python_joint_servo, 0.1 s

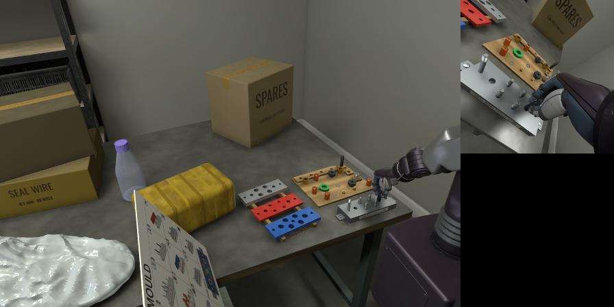R joints 116 61 -124 128 55 -57 71, 471 -186 56, 3 -1 -100, 99 15 3, 4, tips 12 30 104, 20 46 105, 5 48 105, -9 36 47, -18 34 43. Torso joints 479. Base. Camera -256 405 741, 84 -14 -52, -20 -98 -7
arm.servo_j([2.025, 1.062, -2.157, 2.232, 0.967, -0.990, 1.232])
arm.gripper.move(0.004)
arm.move_thumb(0.012, 0.030, 0.104)
arm.move_index(0.020, 0.046, 0.105)
arm.move_middle(0.005, 0.048, 0.105)
arm.move_ring(-0.009, 0.036, 0.047)
arm.move_little(-0.018, 0.034, 0.043)
torso.move(0.479)
base.move(0.000, 0.000, 0.000)

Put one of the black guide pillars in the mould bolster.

arm.servo_j([2.026, 1.062, -2.156, 2.233, 0.968, -0.990, 1.231])
arm.move_thumb(0.013, 0.029, 0.104)
arm.move_index(0.020, 0.048, 0.105)
arm.move_middle(0.005, 0.049, 0.105)
arm.move_little(-0.018, 0.034, 0.044)
